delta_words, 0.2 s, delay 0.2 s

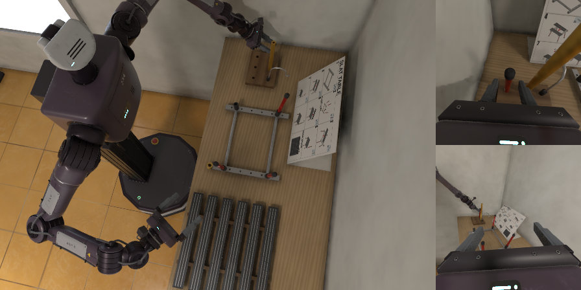R -172 1117 167, 72 7 69, 68 -30 -67, 110. L 151 1414 960, 74 66 -14, -18 0 -98, 44. Base. Camera 1541, -6 95 32, 100 6 0

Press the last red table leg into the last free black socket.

R right 1 L right 28 down 24 near 6 tipaway 0 close 40 B500500500
